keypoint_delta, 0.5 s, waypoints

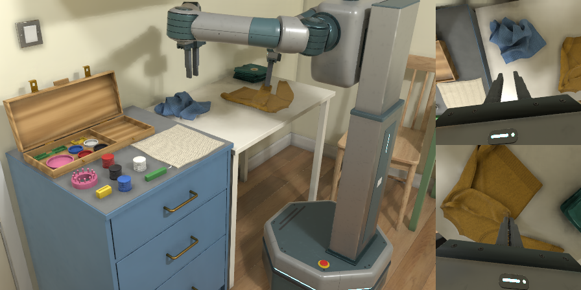R 260 735 2100, -11 98 -14, 8 15 99, 3. L -102 577 1764, 1 100 -1, 63 0 78, 30. Base. Camera 1548, 0 46 89, 100 -1 0

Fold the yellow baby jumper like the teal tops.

R511502510488495488488497478 L535524592501500501501500501 B500500500
